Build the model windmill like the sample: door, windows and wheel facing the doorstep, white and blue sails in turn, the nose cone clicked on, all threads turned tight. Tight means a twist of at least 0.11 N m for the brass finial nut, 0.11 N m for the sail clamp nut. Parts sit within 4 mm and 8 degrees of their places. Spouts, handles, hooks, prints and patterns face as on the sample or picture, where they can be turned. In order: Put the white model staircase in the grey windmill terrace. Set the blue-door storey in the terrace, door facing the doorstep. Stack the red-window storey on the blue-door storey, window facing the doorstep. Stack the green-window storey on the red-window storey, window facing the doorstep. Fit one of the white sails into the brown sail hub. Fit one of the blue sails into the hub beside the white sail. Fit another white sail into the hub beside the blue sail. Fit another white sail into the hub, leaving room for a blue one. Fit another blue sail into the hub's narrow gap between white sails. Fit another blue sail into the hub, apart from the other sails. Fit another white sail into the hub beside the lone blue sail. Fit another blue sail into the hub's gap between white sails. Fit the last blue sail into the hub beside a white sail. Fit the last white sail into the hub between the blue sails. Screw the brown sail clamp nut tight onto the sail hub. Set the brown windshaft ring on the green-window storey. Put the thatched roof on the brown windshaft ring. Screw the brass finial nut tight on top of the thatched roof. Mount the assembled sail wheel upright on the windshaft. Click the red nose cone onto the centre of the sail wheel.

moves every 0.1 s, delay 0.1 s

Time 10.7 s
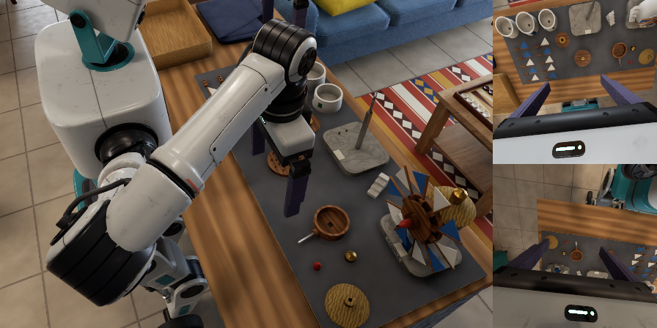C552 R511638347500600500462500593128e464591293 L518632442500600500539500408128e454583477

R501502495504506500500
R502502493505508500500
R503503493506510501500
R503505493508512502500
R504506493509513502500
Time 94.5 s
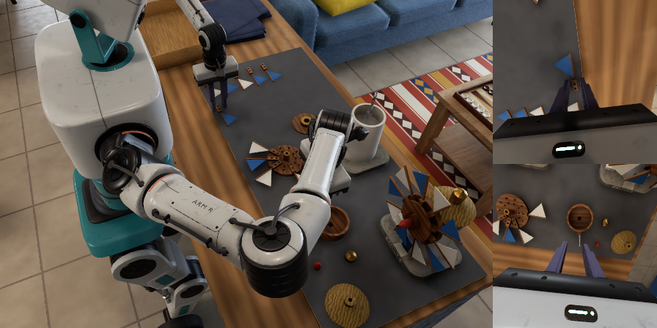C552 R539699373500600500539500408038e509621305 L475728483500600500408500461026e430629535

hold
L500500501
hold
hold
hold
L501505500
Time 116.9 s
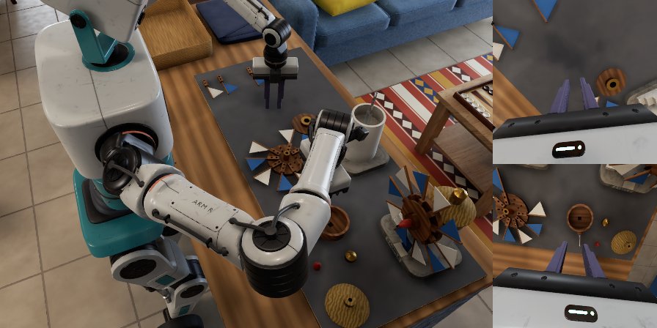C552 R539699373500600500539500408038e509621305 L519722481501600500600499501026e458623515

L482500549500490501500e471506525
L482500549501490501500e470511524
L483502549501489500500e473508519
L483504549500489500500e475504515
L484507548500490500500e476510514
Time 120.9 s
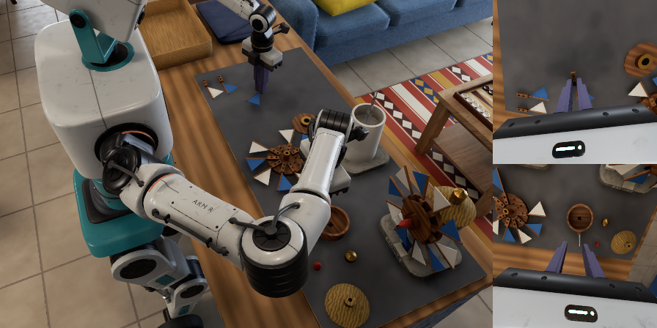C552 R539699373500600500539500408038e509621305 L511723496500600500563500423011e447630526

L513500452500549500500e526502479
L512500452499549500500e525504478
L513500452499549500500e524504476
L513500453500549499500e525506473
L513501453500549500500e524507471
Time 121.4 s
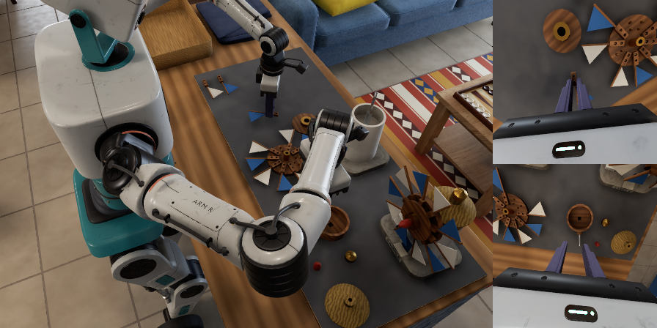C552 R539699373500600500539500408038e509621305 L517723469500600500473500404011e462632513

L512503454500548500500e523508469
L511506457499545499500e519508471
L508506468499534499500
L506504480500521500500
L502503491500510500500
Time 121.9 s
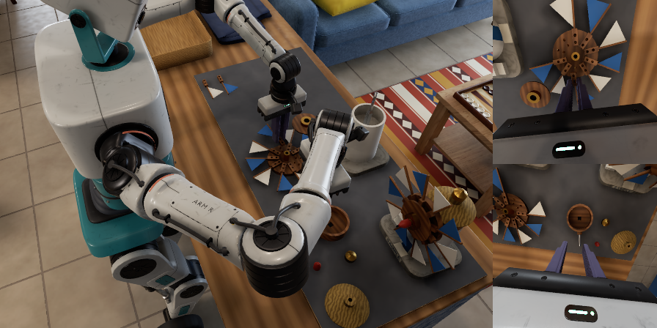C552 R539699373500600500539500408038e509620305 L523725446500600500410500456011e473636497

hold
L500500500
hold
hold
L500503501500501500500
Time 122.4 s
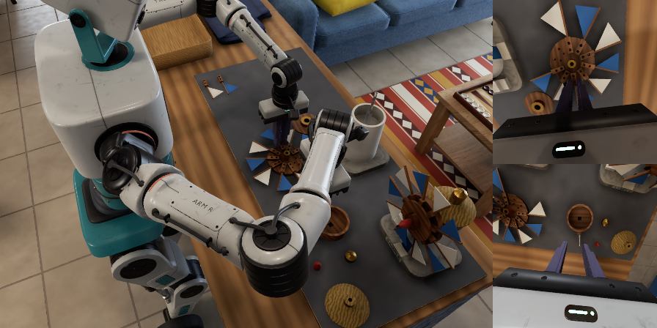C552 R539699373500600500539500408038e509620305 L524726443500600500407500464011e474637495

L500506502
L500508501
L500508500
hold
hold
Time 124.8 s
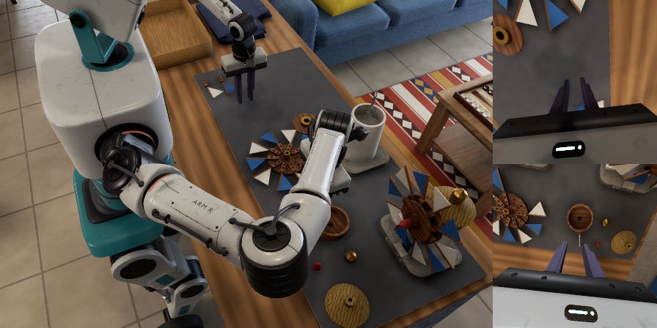C552 R539699373500600500539500408038e509620305 L495722489501600500407501463026e437631532

L472503543
L473505542
L474509540500499501500
L476512537
L482510528501499500500
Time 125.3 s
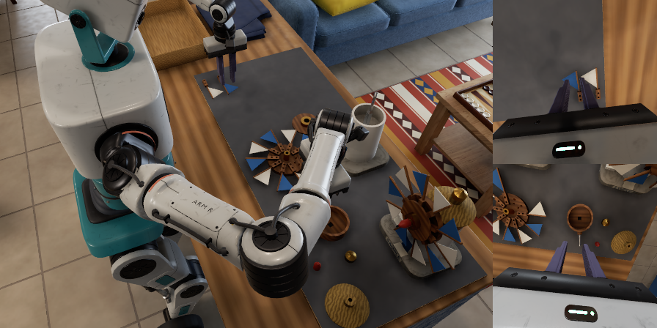C552 R539699373500600500539500408038e509621305 L480724513500600499408500462026e413634539

L489507517
L495504508
hold
hold
hold
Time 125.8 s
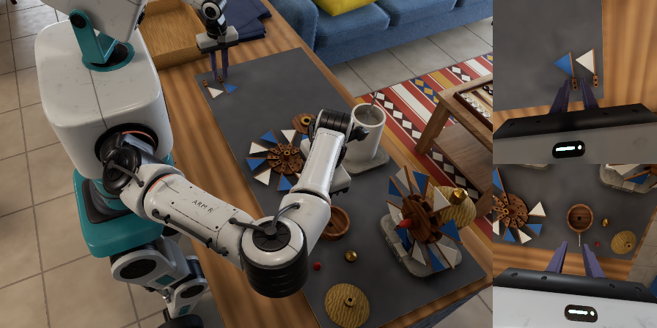C552 R539699373500600500539500408038e509621305 L475728522500600500408500461026e405636540

hold
L501504500
L502509500e505500500
L501512500e506499500
L501511500
L500506500
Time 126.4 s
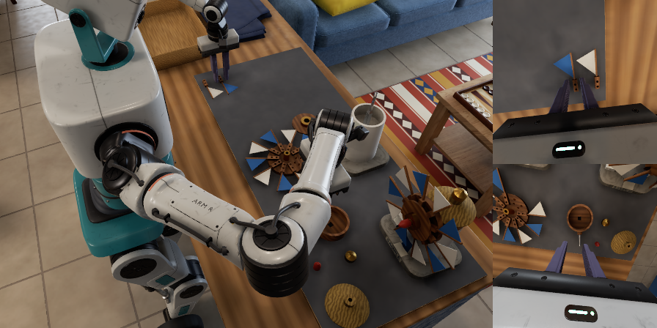C552 R539699373500600500539500408038e510620305 L475731522500600500408500461026e407636540

hold
hold
L500500500500500500474
hold
hold
hold
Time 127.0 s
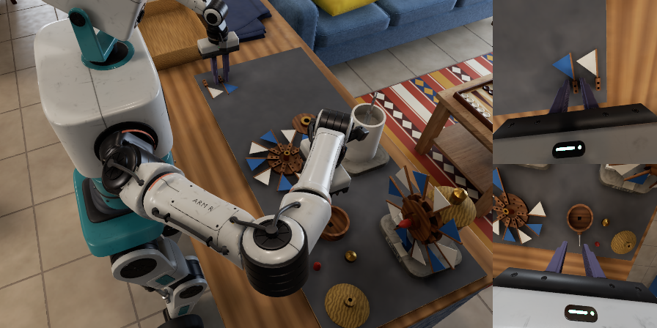C552 R539699373500600500539500408038e510620305 L475733522500600500408500461025e408637540

hold
hold
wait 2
L501492500
L502483498
L507473489500498500500
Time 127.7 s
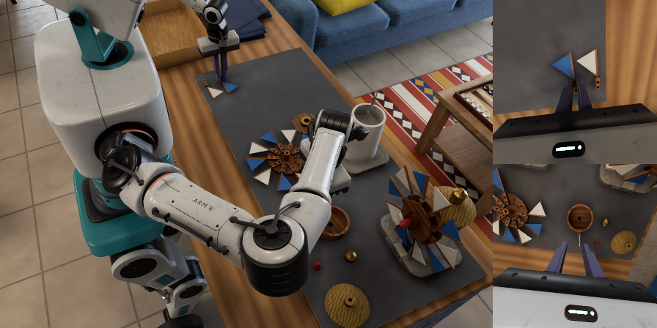C552 R539699373500600500539500408038e510620305 L476730522500600500408500461011e408636540

L512466480500496501500
L518465474500495501500
L522469469499494500500e527485495
L524480463499494500500e535485492
L526490459500493500500e541488489
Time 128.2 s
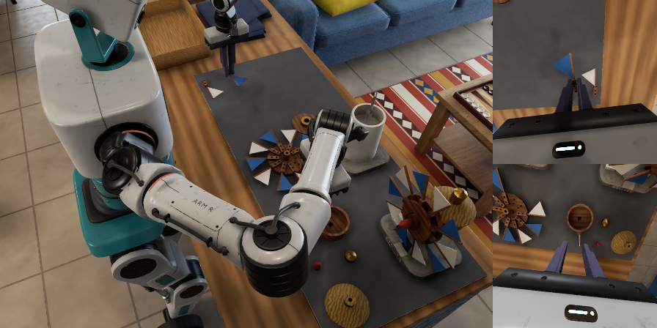C552 R539699373500600500539500408038e509620305 L484713508500600500412500453011e415630538

L529496458500493500500e545493486
L529499458499493500500e543495484
L528501458499493499500e541495481
L529500457500493499500
L529499457500493499500
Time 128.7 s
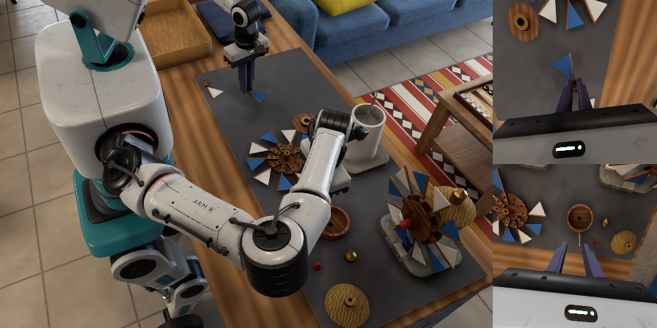C552 R539699373500600500539500408038e509621305 L500712484499600500419500441011e440626530

L529500458500493499500
L529501458499493499500e535499470
L528500458499493500500
L528500458500493500500
L528500458500492499500
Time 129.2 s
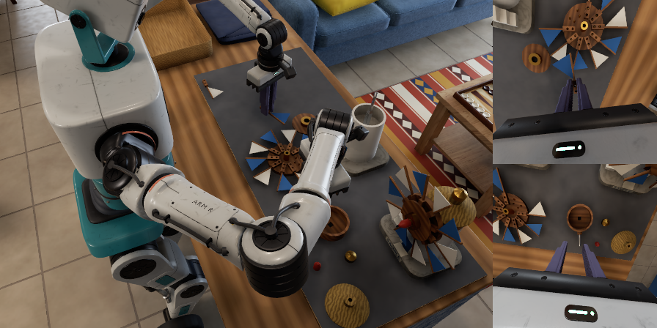C552 R539699373500600500539500408038e509621305 L515711460499600500428499431011e461625512

L529500458500492499500
L529503458500493499500e524506458
L528509459500493499500e521508456
L526516461500493499500e518515456
L523524466500494499500e515521457
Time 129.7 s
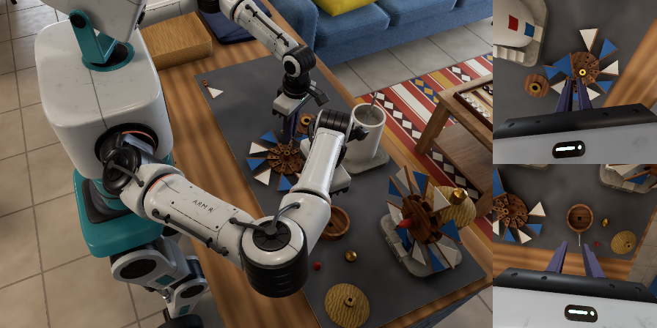C552 R539699373500600500539500408038e509621305 L531714436499600500439500421011e476630488

L520528472500495499500
L514524482
L509517491500498498500
L504509497
hold
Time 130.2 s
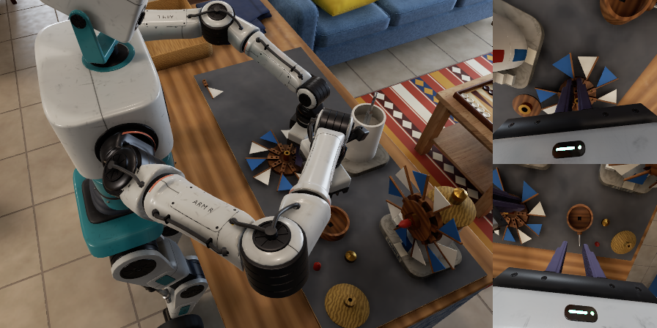C552 R539699373500600500539500408038e509621305 L538726425500600500445500416011e481641470

hold
hold
hold
L500503500500501501500
L500507500
L500509500
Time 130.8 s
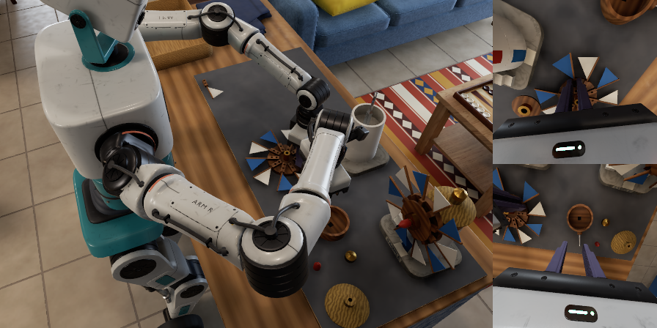C552 R539699373500600500539500408038e509621305 L538727425499600500444500417011e481641469

L500508500
L500505500
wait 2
L500501500500500500510
L500501500500500500503
L500496501
L500489501
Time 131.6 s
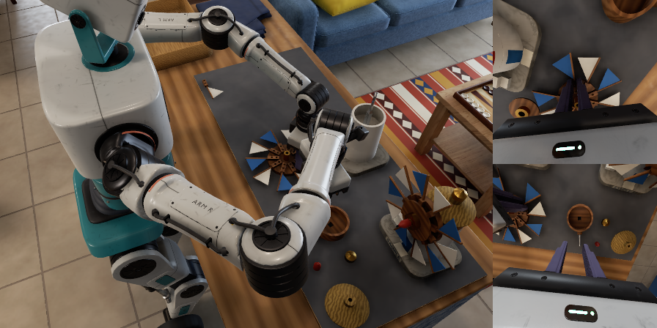C552 R539699373500600500539500408038e509621305 L538730425500600500444500417011e481643469

L493482508499502500500
L482479520500504500500e494476534
L474480531500505500500
L469483537500506501500
L466489539500507501512
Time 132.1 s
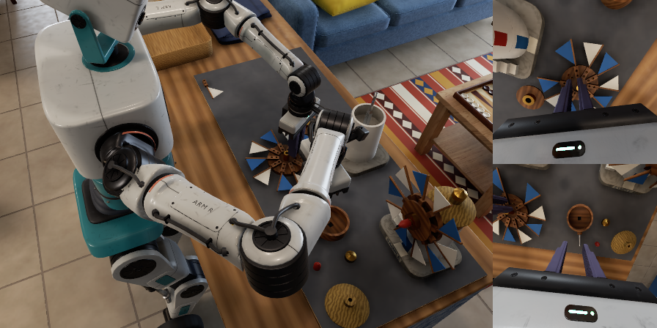C552 R539699373500600500539500408038e509621305 L532721433500600500440500420014e478634483

L465495541500508501500e476487547
L464499541500508501500e473489544
L464500541500507501500e470492542
L464501541500507501500e467495540
L464500541500507501500e465497537
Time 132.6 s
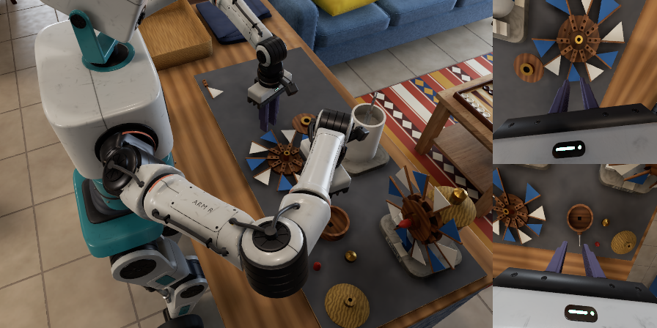C552 R539699373500600500539500408038e509621305 L513718456501600500429500429026e464628509

L465500541501508501500e462496534
L465500541501508501500
L465501541500507501500
L465500541500507501500
L465501541501507501500e451502523
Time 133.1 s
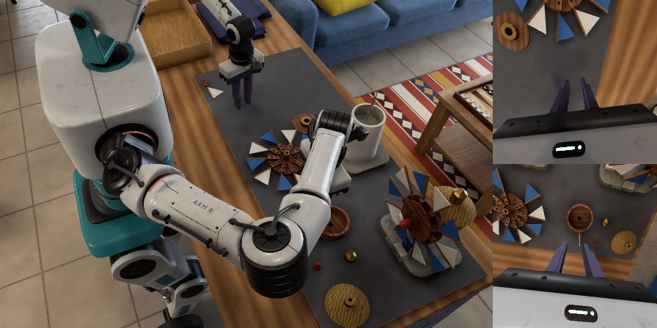C552 R539699373500600500539500408038e509621305 L493718479500600499420500440026e442627529

L465503540501507501500e451502518
L466505540500507500500
L466510540500507500500
L467514538501507501500
L468518536501507501500
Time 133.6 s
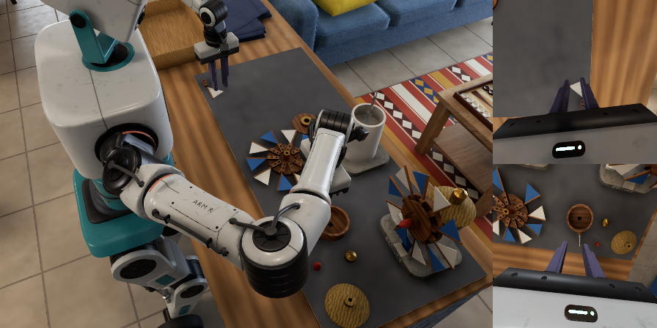C552 R539699373500600500539500408038e509621305 L474720502501600499412500452026e412631539

L474517530501506500500
L482512521
L491507511501502501500
L497503504
hold
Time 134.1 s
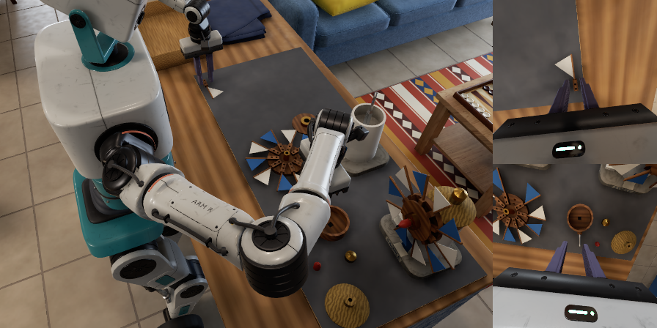C552 R539699373500600500539500408038e509621305 L462728516500600500408500460026e395637539

hold
hold
hold
L500504501
L500509501
L500511501499501500500
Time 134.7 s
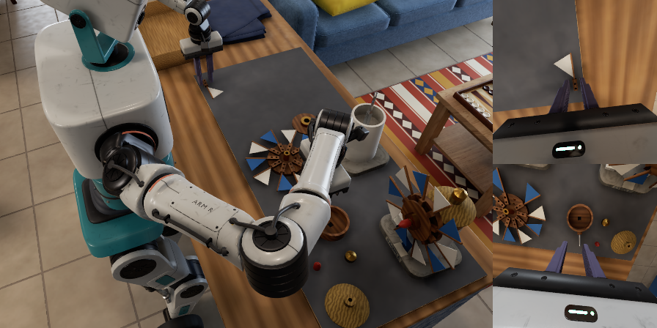C552 R539699373500600500539500408038e509621305 L462729516500600500408500460026e395637539

L500510501
L500506500
hold
hold
L500500500500500500474
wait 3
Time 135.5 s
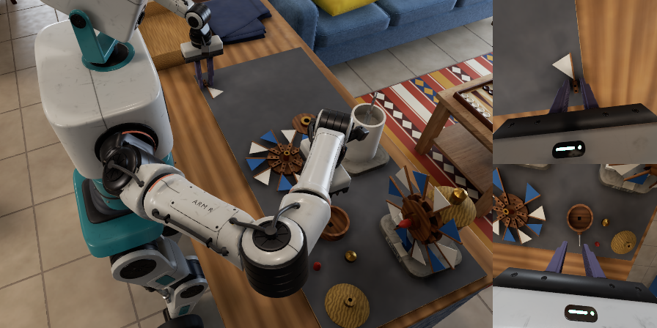C552 R539699373500600500539500408038e509621305 L462732516500600500408500461026e396638540

hold
hold
hold
hold
L501493499500499500500
L504486496500498500500
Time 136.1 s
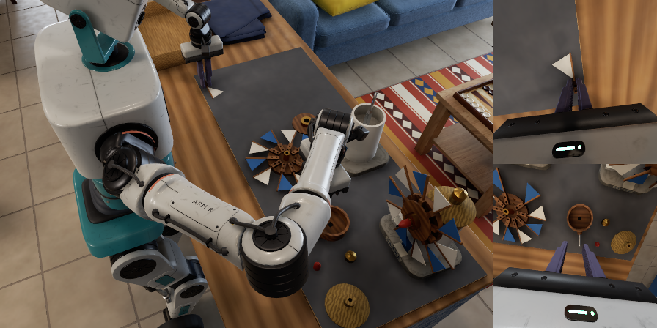C552 R539699373500600500539500408038e509621305 L462732516500600500408500461011e396638540

L514483485500494500500
L525483474500489500500
L532486468500487500500
L534490465500486500500
L535495464500485500500
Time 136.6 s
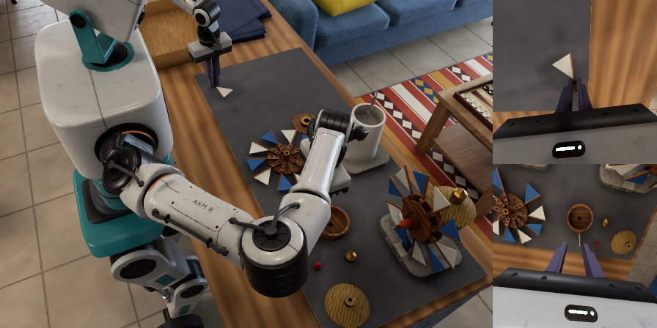C552 R539699373500600500539500408038e509621305 L472724506500600500415500448011e409634540

L535498463500484499500
L535500463499484499500e550495484
L535500463499485500500
L536500464500485499500
L535500464500485499500
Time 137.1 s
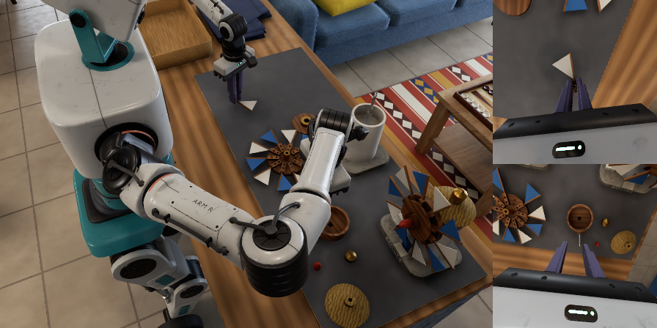C552 R539699373500600500539500408038e509620305 L491723485499600500434500425011e438631532

L535500464500485499500
L535500463500484499500e538501470
L535500463499484499500e536502467
L535499464499485499500e532502466
L535500464500485499500
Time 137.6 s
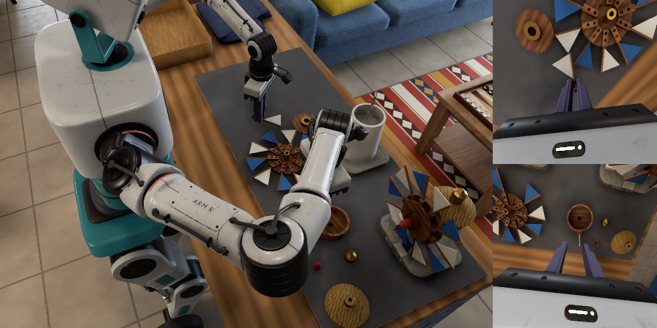C552 R539699373500600500539500408038e509620305 L511723464500600500459500409011e460633515

L535500464500485499500
L535500464500485499500
L535501464500485499500
L534504465500486499500e519509454
L531507468500487499500e516511454
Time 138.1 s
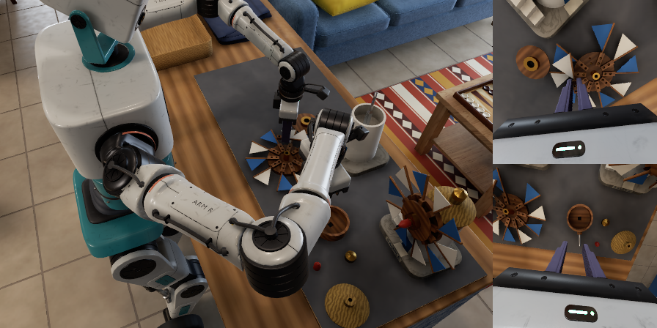C552 R539699373500600500539500408038e509621305 L530723443499600500488500401011e475637491

L523507477500490499500e510509463
L514506487500494499500e505507477
L507503495
hold
L501500501
